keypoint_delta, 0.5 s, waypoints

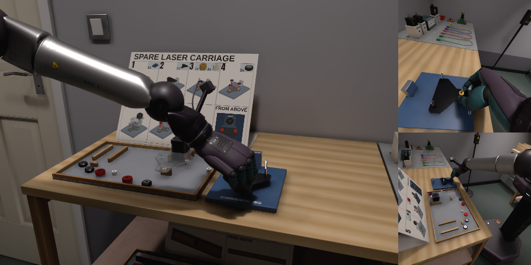R 83 338 656, 25 90 36, 82 0 -57, 2, tips 16 34 124, 16 58 125, 7 44 67, -10 41 60, -21 40 54. Camera 388, -1 33 94, 100 2 0

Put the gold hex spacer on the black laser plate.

R500503500497501503505501498t499499500i500501500m500500500r500500500l500501499
